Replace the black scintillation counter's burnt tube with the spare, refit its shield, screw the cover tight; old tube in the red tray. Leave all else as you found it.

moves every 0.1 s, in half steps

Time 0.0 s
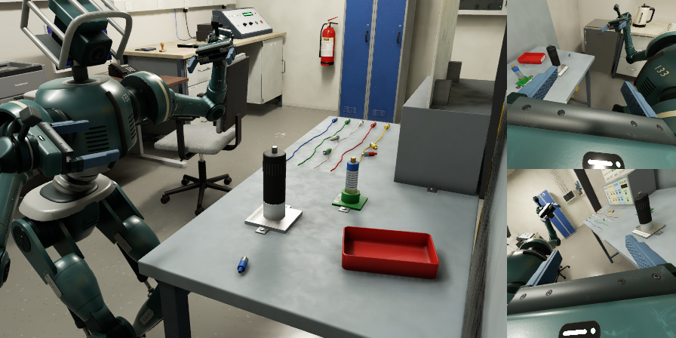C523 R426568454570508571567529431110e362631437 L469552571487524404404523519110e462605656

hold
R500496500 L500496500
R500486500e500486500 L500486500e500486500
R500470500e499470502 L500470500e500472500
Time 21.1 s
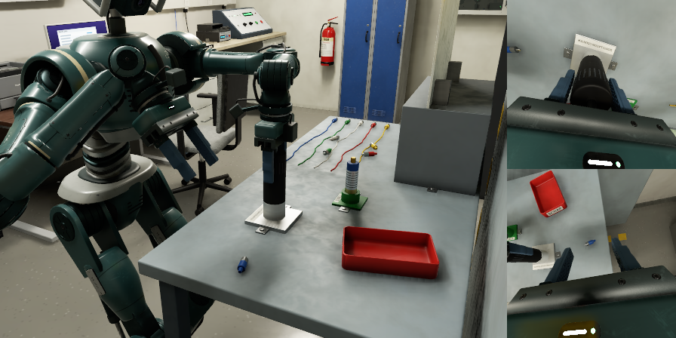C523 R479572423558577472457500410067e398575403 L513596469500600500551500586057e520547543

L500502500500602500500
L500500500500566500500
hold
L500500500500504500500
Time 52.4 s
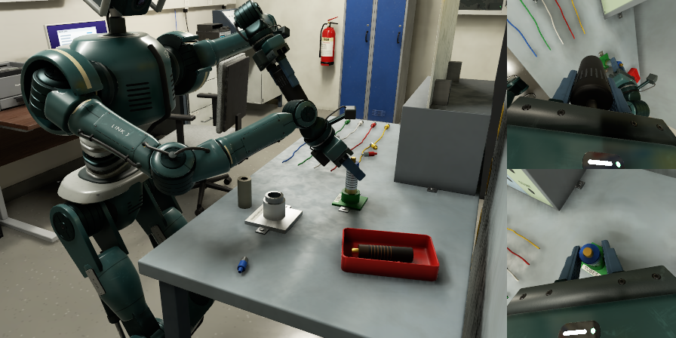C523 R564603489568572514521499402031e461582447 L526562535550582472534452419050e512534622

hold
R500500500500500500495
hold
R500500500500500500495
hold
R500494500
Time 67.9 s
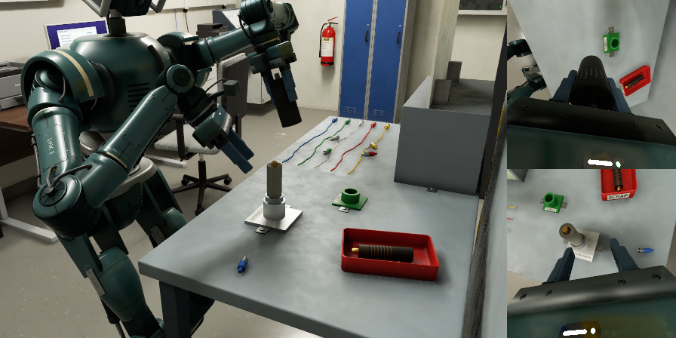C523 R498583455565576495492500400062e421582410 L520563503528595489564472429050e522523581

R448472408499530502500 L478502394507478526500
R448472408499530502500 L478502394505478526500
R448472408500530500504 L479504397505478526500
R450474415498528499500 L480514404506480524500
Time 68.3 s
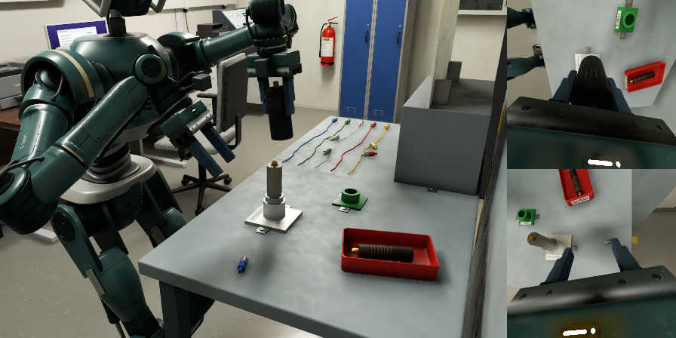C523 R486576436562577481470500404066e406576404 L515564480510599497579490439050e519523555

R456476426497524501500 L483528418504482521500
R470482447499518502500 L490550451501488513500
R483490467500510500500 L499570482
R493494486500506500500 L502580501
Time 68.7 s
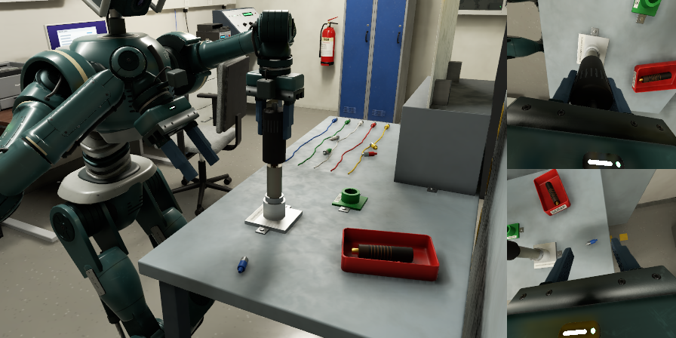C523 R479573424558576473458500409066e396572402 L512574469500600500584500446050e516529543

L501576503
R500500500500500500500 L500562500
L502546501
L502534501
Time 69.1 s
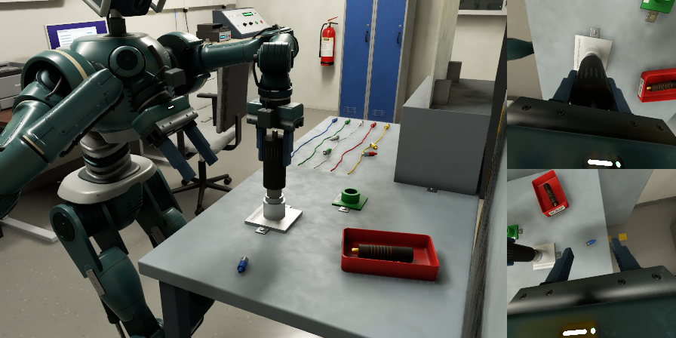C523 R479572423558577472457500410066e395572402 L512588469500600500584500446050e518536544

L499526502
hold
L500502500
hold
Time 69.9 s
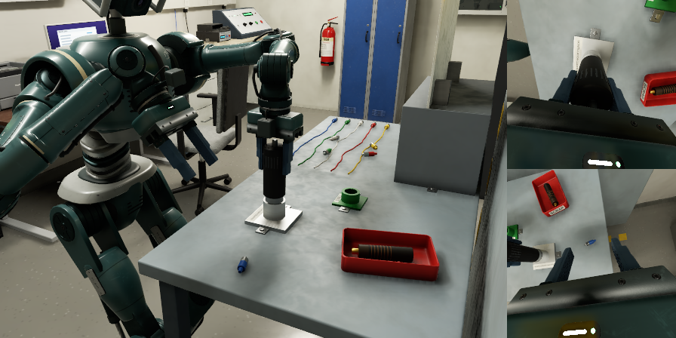C523 R479572423558577472457500410066e395572402 L512592469500600500584500445050e519538544

L500506500500516500500
L500508500500526500500
L500508500500536500500
L500504500500544500500
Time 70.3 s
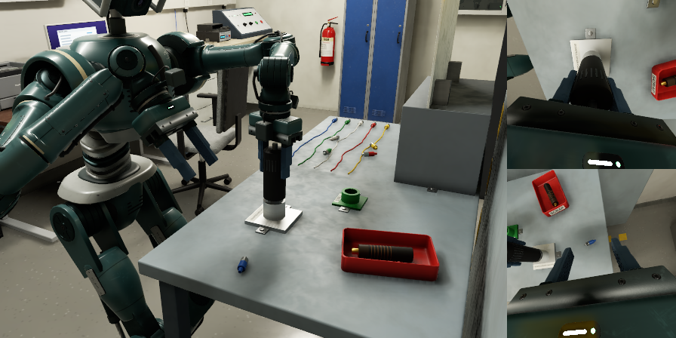C523 R479572423558577472457500410066e395572402 L512594469500600500570500429050e519539544

L500500500500554500500
L500498500500564500500
L500498500500566500500
L501498498500544500500
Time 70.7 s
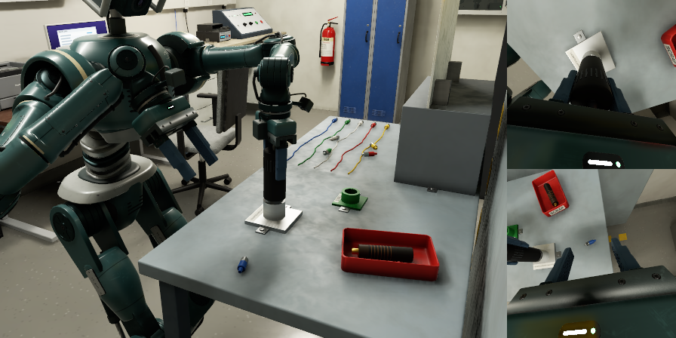C523 R479572423558577472457500410066e395572402 L512594469500600500533500406050e519540544

hold
hold
L500498500500500500500
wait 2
L500502500
L498506499
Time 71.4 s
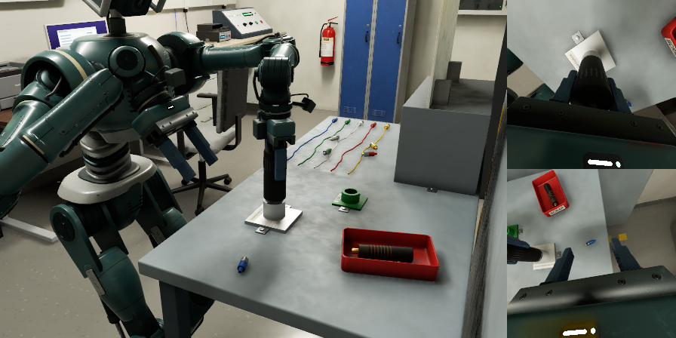C523 R479572423558577472457500410066e395572402 L512594469500600500530500405050e519540543

L498508499
L501506498498508499500
L501506498500546500500
L501506498500586500500
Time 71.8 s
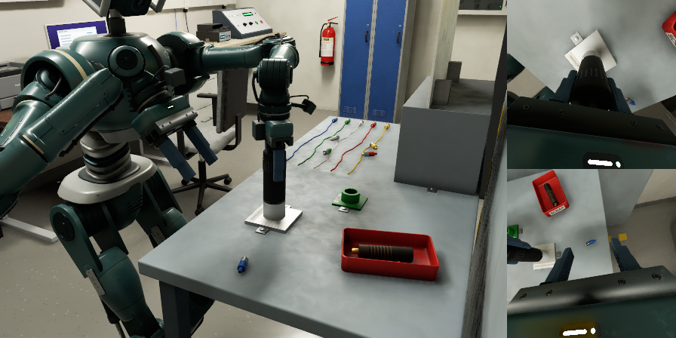C523 R479572423558576472457500410066e395572402 L512595469500600500517500401050e519541544

L501506498500606500500
L501506498500612500500
L501506498500612500500
L501506498500614500500
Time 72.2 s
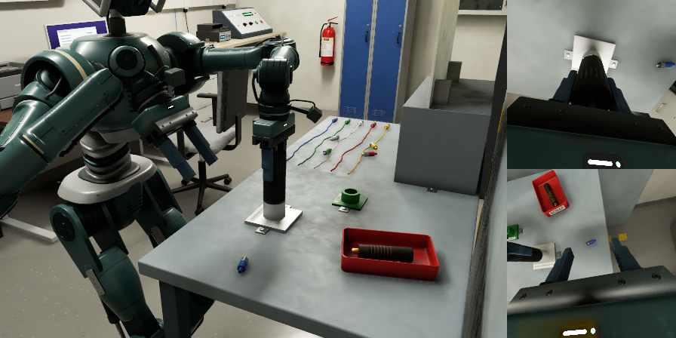C523 R479572423558577472457500410066e395572402 L512595469500600499443500418050e519542544

L501506498500612500500
L501506498502612501500
L501506498502612501500
L501506498500612500500
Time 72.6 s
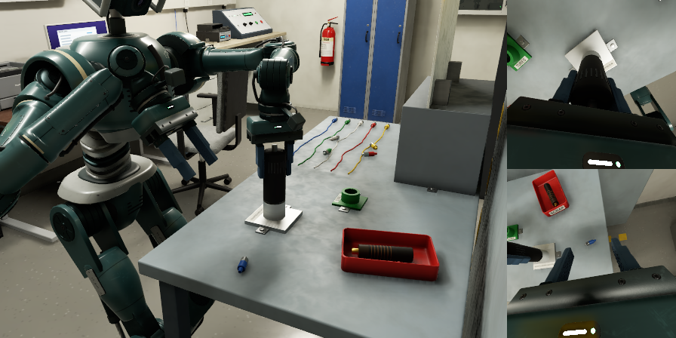C523 R479572424558576472457500410066e395572402 L512595469500600499401500485050e519544544

L501506498500614500500
L501506498502614501500
L499506497502614501500
L499506497500612500500
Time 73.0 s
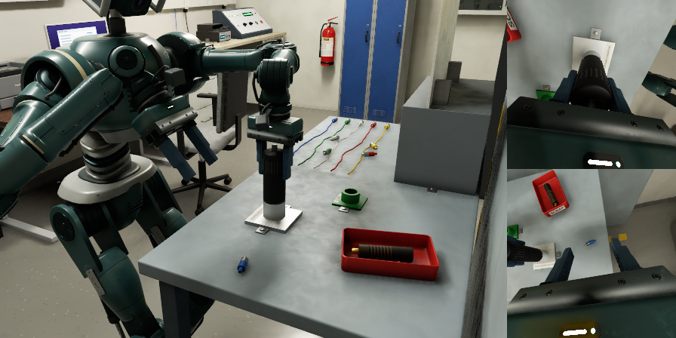C523 R479572423558576472457500410066e395572402 L512595469500600500422500562050e519545544

L499506497500612500500
L499506497500612500500
L499506497500614500500
L499506497500612500500
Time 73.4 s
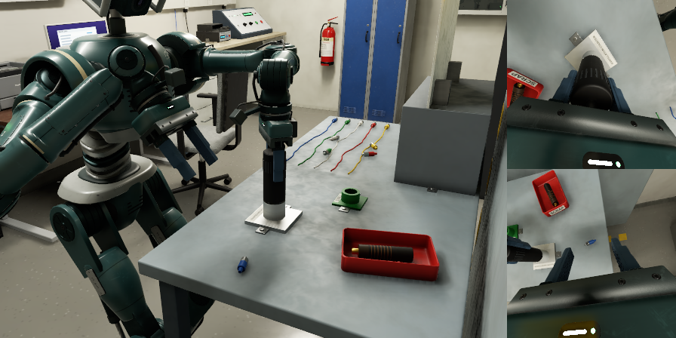C523 R479572423558577472457500410066e395572402 L512595469500600499491501600050e520545544

L499506497500612500500
L499506497500614500500
L498506499500614500500
L498506499500614500500
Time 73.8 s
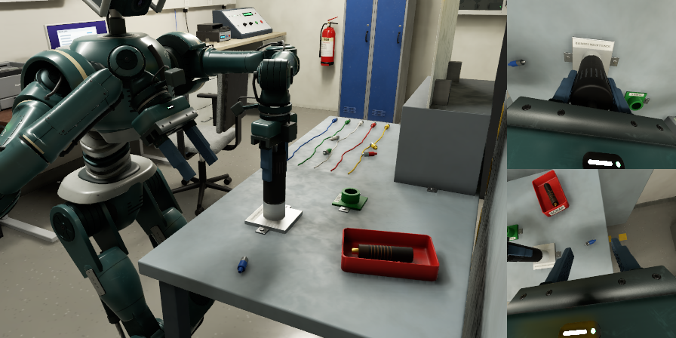C523 R479572423558577472457500410066e395572402 L512595469500600499566500575050e520546544

L498506499500612500500
L500506500500604500500
L500506500500568500500
L500506500500528500500
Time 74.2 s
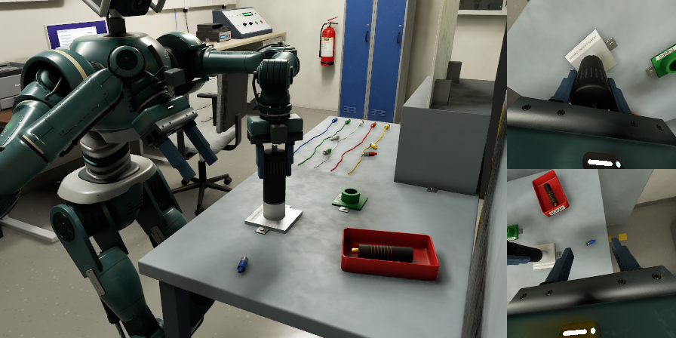C523 R479572423558577472457500410066e395572402 L512595469500600499599500517050e520546544

hold
hold
L500506500502500501510
L500506500502500501508
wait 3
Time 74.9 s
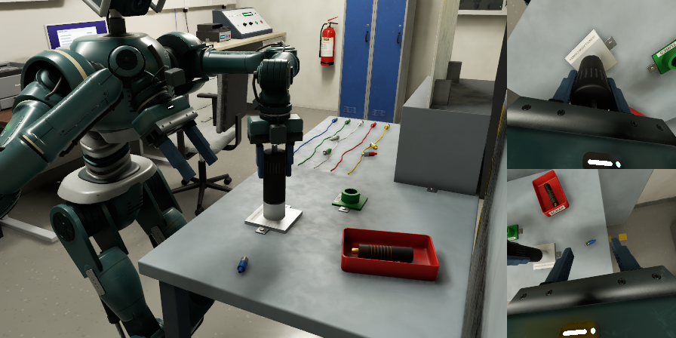C523 R479572423558577472457500410066e395572402 L512595469500600500599500514050e519546543

hold
L500502500500492500500
L500500500500456500500
L500500500500414500500
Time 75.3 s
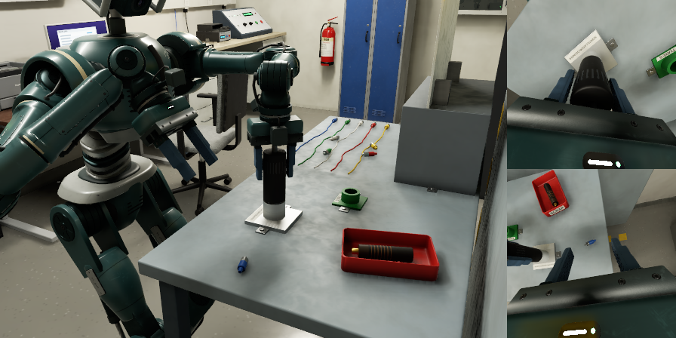C523 R479572423558577472457500410066e395572402 L512596469500600500596500527058e519547543

L500500500500394500500
L500500500500390500500
L500500500500388500500
L500500500501388498500
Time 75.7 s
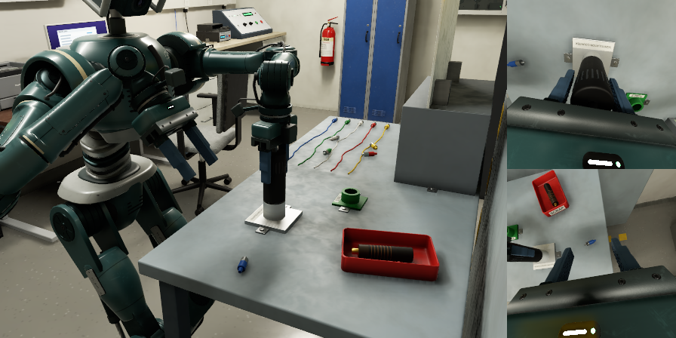C523 R479572423558577472457500410066e395572402 L512596469500600500549501587058e519546543

L500500500501388498500
L500498500500388500500
L500498500500388500500
L500500500500388500500
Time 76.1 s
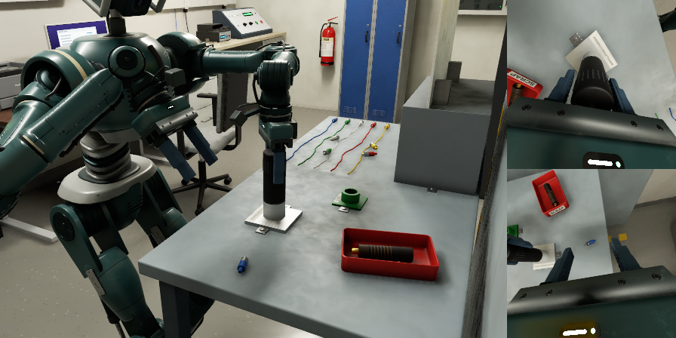C523 R479572423558577472457500410066e395572402 L512596469500600500470500595058e519546543

L500500500500390500500
L500500500500390500500e500490504
L500500500500388500500
L500500500500390500500
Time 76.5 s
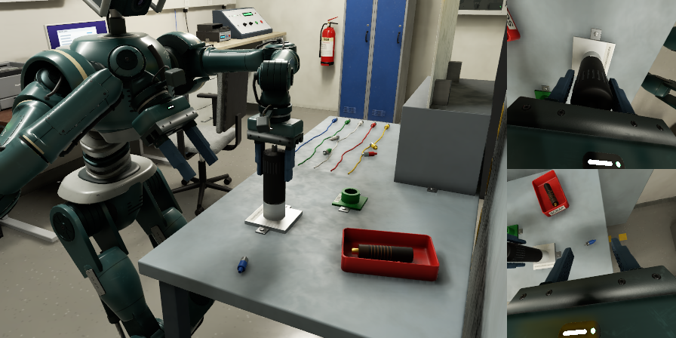C523 R479572423558577472457500410066e395571402 L512596469500600500410500543058e519544544

L500500500500390500500
L500500500501390498500
L500500500501388498500
L500500500500388500500
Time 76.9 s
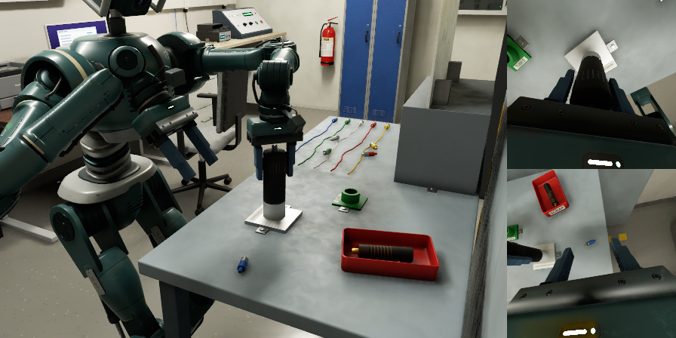C523 R479572423558577472457500410066e395571402 L512596469500600500406500465058e519543543

L500500500500388500500
L500500500500390500500
L498498499500390500500
L500498500500388500500
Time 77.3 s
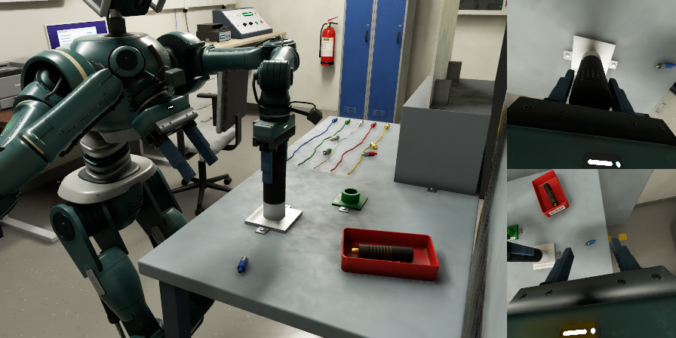C523 R479572423558577472457500410066e395571402 L512596469500600500461500408058e519542544

L502500501500388500500
L502500501500390500500
L500500500500390500500
L498500499502388501500
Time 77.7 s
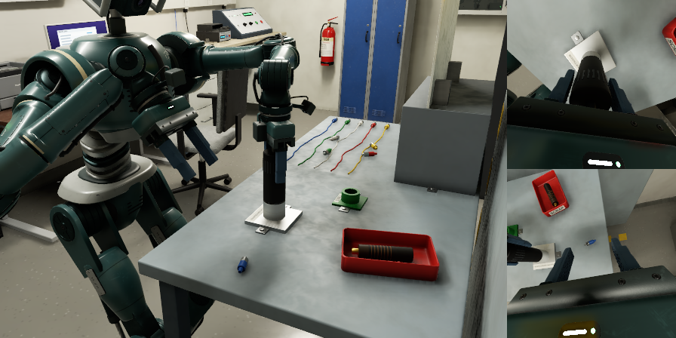C523 R479572423558577472457500410066e395571402 L512596469500600499539499408058e519541544

L498500499502388501500
L500500500501396498500
L500500500501434498500
L500498500500474500500
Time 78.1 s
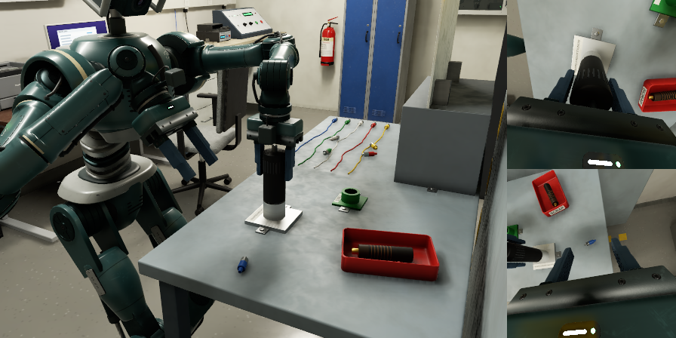C523 R479572423558577472457500410066e395571402 L512596469500600500589500454058e519540543

hold
L500500500500500500479
hold
hold
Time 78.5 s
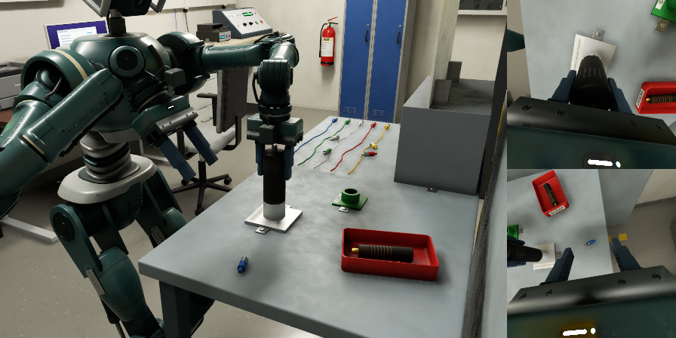C523 R479572423558577472457500410066e395571402 L512595469500600500590500456050e519540543

hold
L502500501500508500500
L502500501499546502500
L502500501499586502500
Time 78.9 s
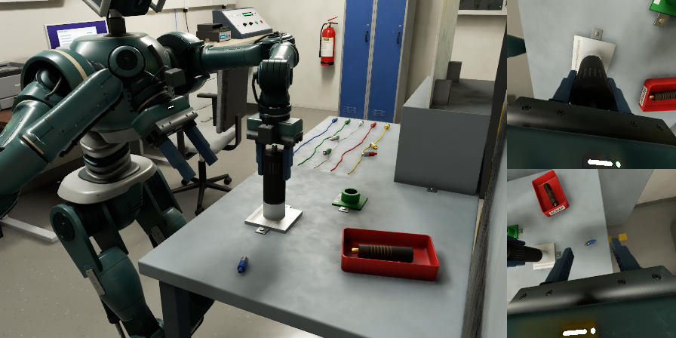C523 R479572423558577472457500410066e395571402 L512595469500600500583500445050e519540543

R500500500 L502500501499608502500
L502500501499612502500
L503500499499612502500
L503500499499610502500
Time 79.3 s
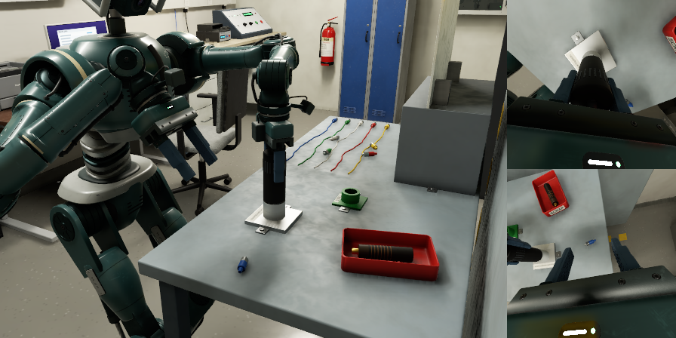C523 R479572423558576472457500410066e395571402 L512595469501600500519500402050e519541544

L503500499501612503500
L503500499501612503500
L503500499499612502500
L503500499500612500500
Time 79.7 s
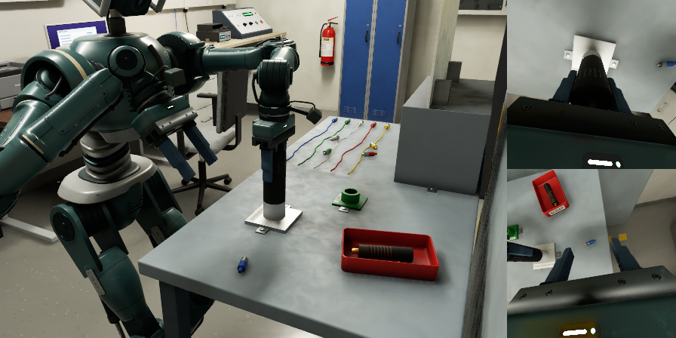C523 R479572423558577472457500410066e395571402 L512596469500600500442500419050e519543544

L501500496500612500500
L501500496499612502500
L501500496499612502500
L501500496499612502500
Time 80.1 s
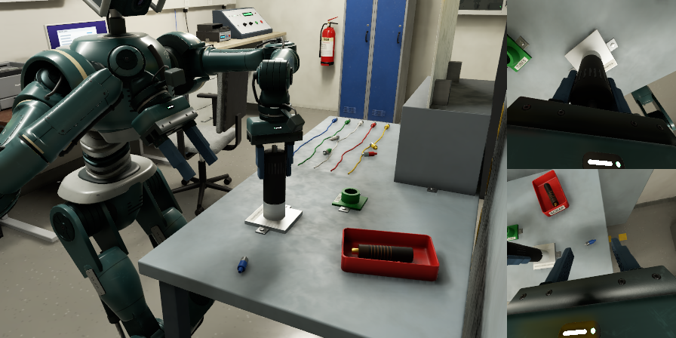C523 R479572423558577472457500410066e395571402 L512596469500600500401500486050e519544544

L501500496499612502500
L500500496499612502500
L500500496499612502500
L499500497499612502500
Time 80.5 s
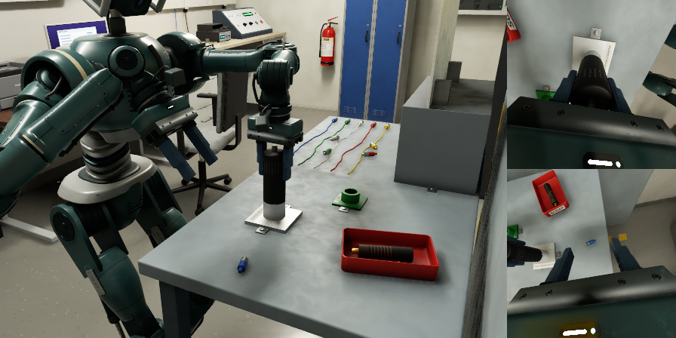C523 R479572423558577472457500410066e395571402 L513596469500600500422501562050e520545544

L499500497501614503500
L499500497501614503500
L499500497501612503500
L499500497502612501500
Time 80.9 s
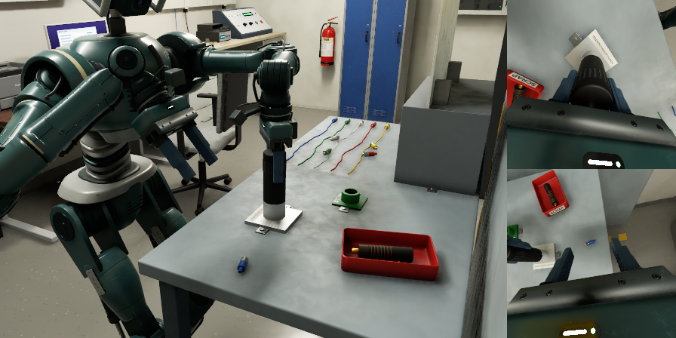C523 R479572423558577472457500410066e395571402 L513596469500600499492501600050e520546544

L498500499502612501500
L498500499502612501500
L498500499502612501500
L498500499502612501500
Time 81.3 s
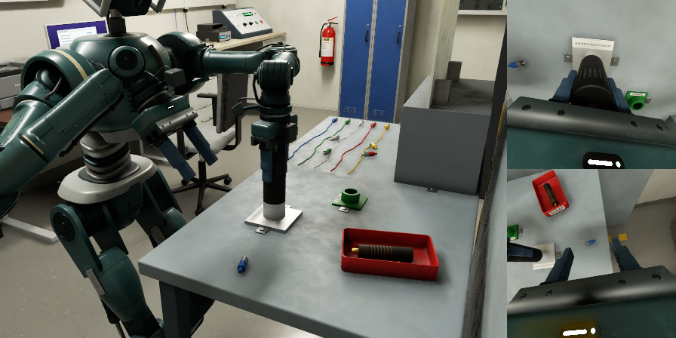C523 R479572423558577472457500410066e395571402 L513596469500600499567500574050e520546544

L498500499502612501500
L498500499502604501500
L500500500502566501500
L500500500502526501500
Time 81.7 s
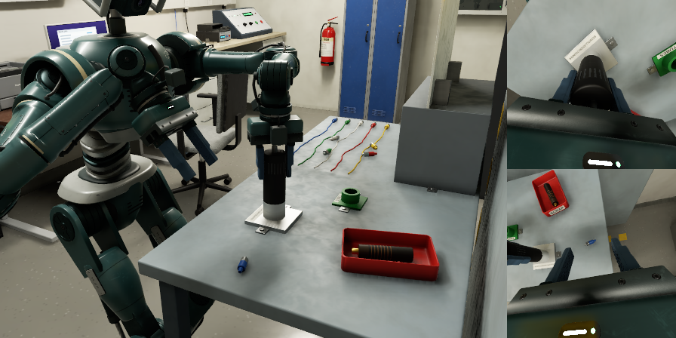C523 R479572423558577472457500410066e395571402 L512596469500600499599500515050e520547543

hold
hold
L500500500502500501510
L500500500502500501507
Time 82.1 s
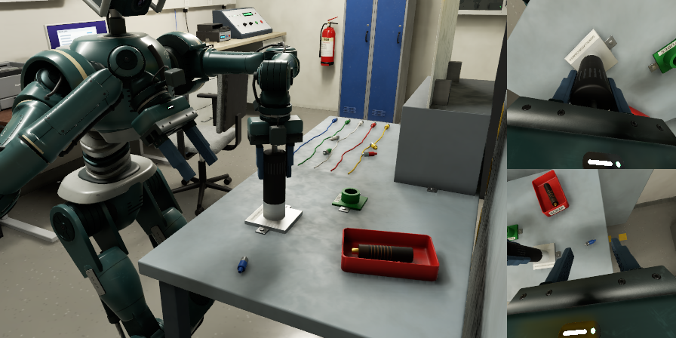C523 R479572423558577472457500410066e395571402 L512596469500600499599500513052e520547543

hold
hold
L499500502500492500500
L500500500500454500500
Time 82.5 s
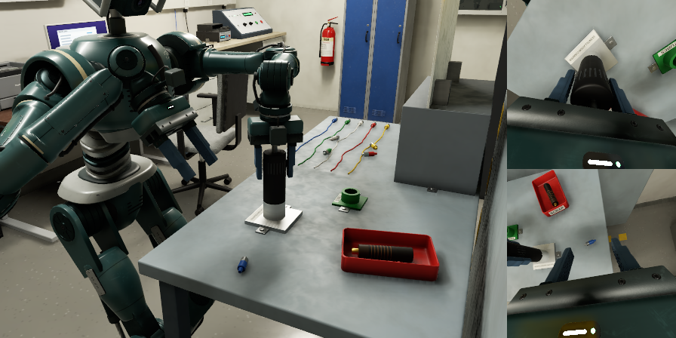C523 R479572423558577472457500410066e395571402 L512596469500600500599500515057e519547543

L500500500500414500500
L500500500500394500500
L500500500501388498500
L500500500501388498500
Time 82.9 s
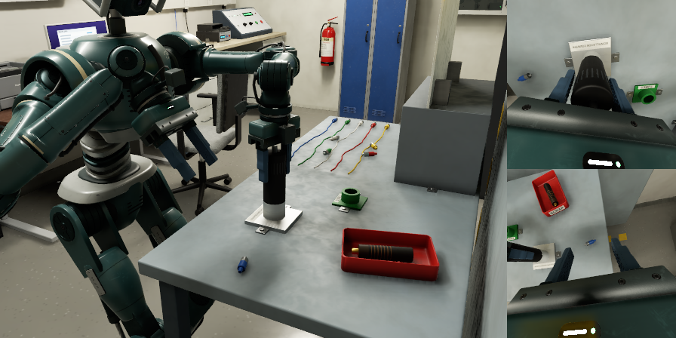C523 R479572423558577472457500410066e395571402 L512596469500600500566500575057e519546543

L500500500500388500500
L500500500500388500500
L502500501500388500500
L500500500500388500500
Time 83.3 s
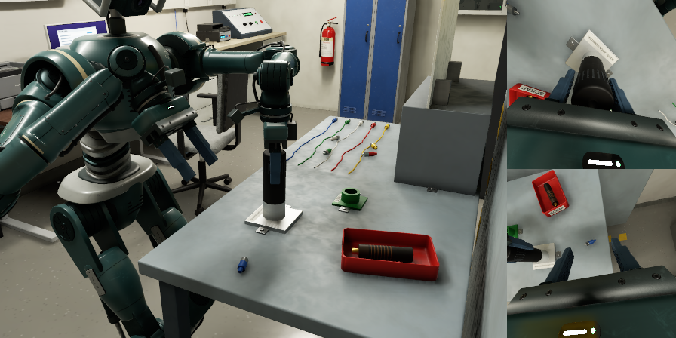C523 R479572423558577472457500410066e395571402 L512596469500600500490500600057e519546543

L500500500500390500500e500492500
L500500500500388500500
L500500500501388498500
L500500500500390500500
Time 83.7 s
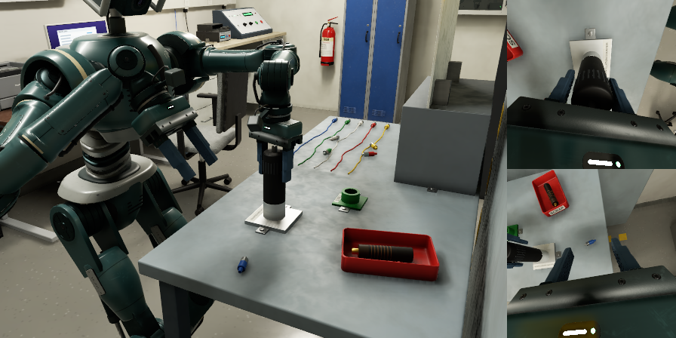C523 R479572423558577472457500410066e395571402 L512596469500600500421500561057e519545543

L500500500500390500500
L500500500500388500500
L500500500501388498500
L500500500501388498500
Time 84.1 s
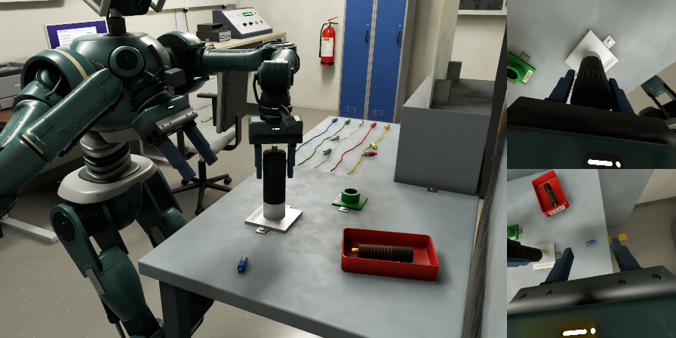C523 R479572423558577472457500410066e395571402 L512596469500600500401500485057e519544543

L500500500500388500500
L500500500500388500500
L500500500500388500500
L500500500500388500500
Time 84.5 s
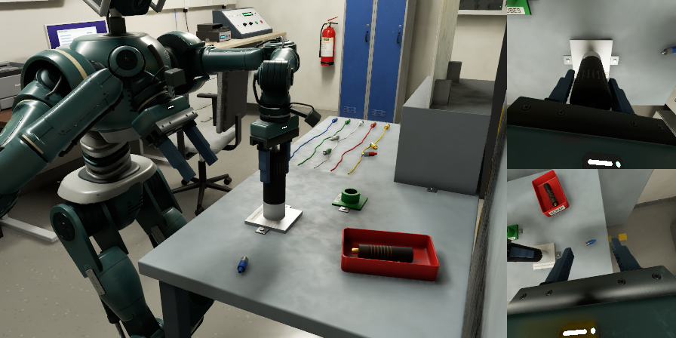C523 R479572423558577472457500410066e395571402 L512596469500600500443500418057e519543544

L500500500500388500500
L500500500500388500500
L500500500500388500500e498486499
L500500500502390501500
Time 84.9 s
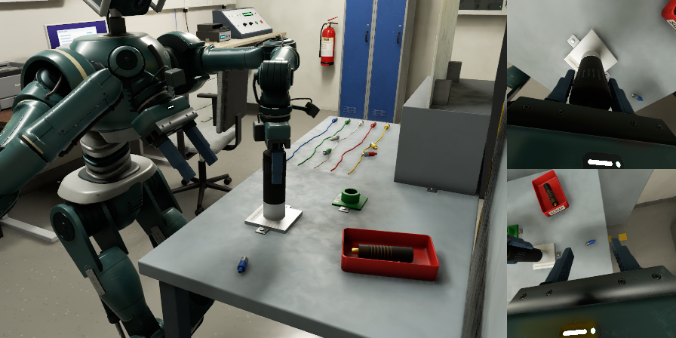C523 R479572423558577472457500410066e395571402 L512596469500600499521499402057e519542544

L500498500502390501500
L500500500501388498500
L499500502501394498500
L497500501500434500500
